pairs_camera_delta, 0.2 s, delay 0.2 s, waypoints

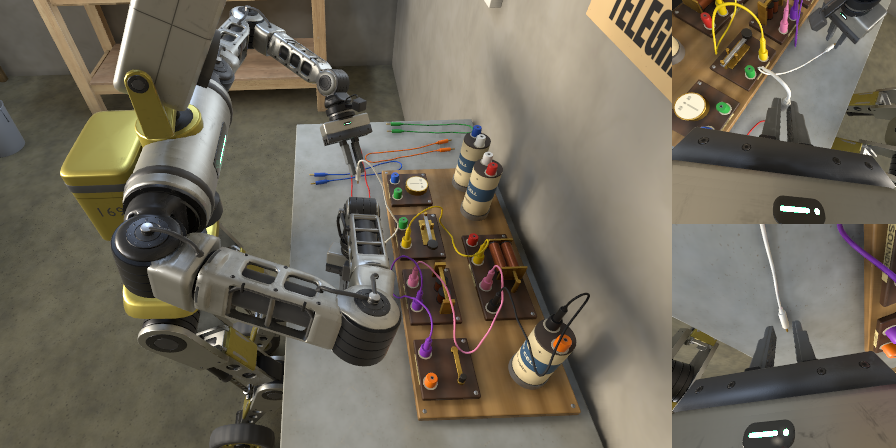R 32 161 917, -8 87 49, 96 20 -20, 24. L 49 -131 1025, 27 96 10, -93 29 -23, 10. Base. Camera 845, -2 -66 -75

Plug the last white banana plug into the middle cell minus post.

R: position x=-3 y=+28 z=+17 rotation rx=+0.4 ry=-0.2 rz=+0.1 | L: position x=+0 y=-1 z=+0 grip=-10 | base forward=+0 left=+0 turn_left=+0.0
